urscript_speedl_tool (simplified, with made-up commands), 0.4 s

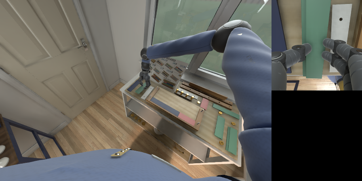R 82 690 645, -1 100 0, 75 0 -66, 22, tips 0 -23 177, 15 22 179, -15 22 179. Base. Camera 1505, 0 76 64, 100 0 0

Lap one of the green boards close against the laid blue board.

speedl(in_tool([0.004, 0.156, -0.099, 0.01, 0.00, 0.95]), a=5)
rq_move(243)
set_thumb([0.000, 0.000, 0.000])
set_index([0.000, 0.000, 0.000])
set_middle([0.000, 0.000, 0.000])
set_base([0.000, 0.000, 0.000])
